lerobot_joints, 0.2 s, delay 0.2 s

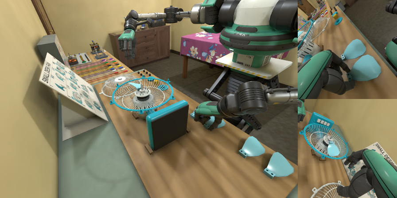R joints 89 80 -79 99 122 -52 -43, 524 -303 1033, 16 20 -97, 61 75 26, 56, tips 16 11 125, 24 82 126, 6 82 125, -10 41 66, -21 39 60. L joints 71 60 -83 106 106 -54 -56, 425 137 848, -1 -3 -100, -2 100 -3, 10, tips 15 -28 125, 16 -62 126, 6 -44 74, -10 -40 66, -22 -39 59. Torso joints 258. Base. Camera 773 372 1246, -36 -74 -57, -87 49 -9
{"right_j1.pos": 88.8, "right_j2.pos": 80.2, "right_j3.pos": -78.9, "right_j4.pos": 98.7, "right_j5.pos": 121.8, "right_j6.pos": -51.7, "right_j7.pos": -42.9, "right_grip.pos": 58, "right_thumb_x.pos": 15.5, "right_thumb_y.pos": 11.3, "right_thumb_z.pos": 124.6, "right_index_x.pos": 24.0, "right_index_y.pos": 81.7, "right_index_z.pos": 125.9, "right_middle_x.pos": 6.3, "right_middle_y.pos": 82.1, "right_middle_z.pos": 125.3, "right_ring_x.pos": -9.6, "right_ring_y.pos": 40.6, "right_ring_z.pos": 66.2, "right_little_x.pos": -21.0, "right_little_y.pos": 38.9, "right_little_z.pos": 59.8, "left_j1.pos": 71.0, "left_j2.pos": 60.1, "left_j3.pos": -82.5, "left_j4.pos": 105.8, "left_j5.pos": 105.9, "left_j6.pos": -54.0, "left_j7.pos": -55.8, "left_grip.pos": 10, "left_thumb_x.pos": 15.1, "left_thumb_y.pos": -28.1, "left_thumb_z.pos": 125.1, "left_index_x.pos": 15.9, "left_index_y.pos": -62.2, "left_index_z.pos": 126.4, "left_middle_x.pos": 5.9, "left_middle_y.pos": -43.5, "left_middle_z.pos": 73.9, "left_ring_x.pos": -9.8, "left_ring_y.pos": -40.4, "left_ring_z.pos": 65.9, "left_little_x.pos": -21.6, "left_little_y.pos": -39.4, "left_little_z.pos": 59.4, "t1.pos": 258.1, "forward.pos": 0.0, "left.pos": 0.0, "turn_left.pos": 0.0}

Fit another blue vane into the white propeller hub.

{"right_j1.pos": 88.9, "right_j2.pos": 80.3, "right_j3.pos": -78.8, "right_j4.pos": 98.7, "right_j5.pos": 121.8, "right_j6.pos": -51.7, "right_j7.pos": -42.9, "right_grip.pos": 58, "right_thumb_x.pos": 15.6, "right_thumb_y.pos": 11.3, "right_thumb_z.pos": 124.6, "right_index_x.pos": 24.1, "right_index_y.pos": 81.1, "right_index_z.pos": 125.9, "right_middle_x.pos": 6.4, "right_middle_y.pos": 81.9, "right_middle_z.pos": 125.2, "right_ring_x.pos": -9.7, "right_ring_y.pos": 40.6, "right_ring_z.pos": 66.2, "right_little_x.pos": -20.8, "right_little_y.pos": 38.8, "right_little_z.pos": 59.9, "left_j1.pos": 72.0, "left_j2.pos": 60.7, "left_j3.pos": -81.7, "left_j4.pos": 106.9, "left_j5.pos": 106.3, "left_j6.pos": -55.2, "left_j7.pos": -54.7, "left_grip.pos": 0, "left_thumb_x.pos": 16.1, "left_thumb_y.pos": -43.1, "left_thumb_z.pos": 120.6, "left_index_x.pos": 17.8, "left_index_y.pos": -49.2, "left_index_z.pos": 121.8, "left_middle_x.pos": 5.9, "left_middle_y.pos": -43.5, "left_middle_z.pos": 70.9, "left_ring_x.pos": -9.8, "left_ring_y.pos": -40.4, "left_ring_z.pos": 62.8, "left_little_x.pos": -20.6, "left_little_y.pos": -39.4, "left_little_z.pos": 56.4, "t1.pos": 258.0, "forward.pos": 0.1, "left.pos": 0.0, "turn_left.pos": 0.0}
